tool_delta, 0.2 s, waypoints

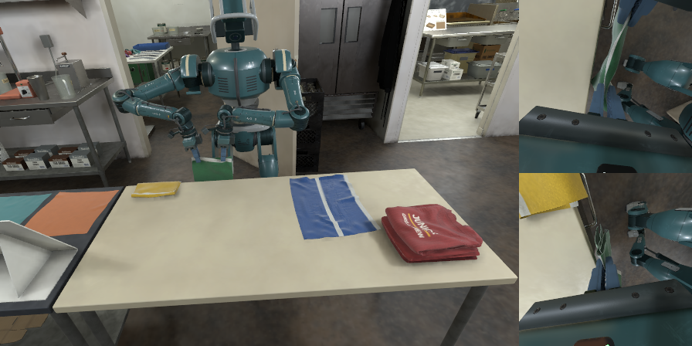R -307 633 1143, 16 99 0, -4 1 100, 4. L -192 629 1140, -15 99 -1, -3 0 100, 8. Base. Camera 1524, -3 53 85, 100 5 0

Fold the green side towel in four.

R500500500500500500502 L500500500500500500498 B500500500
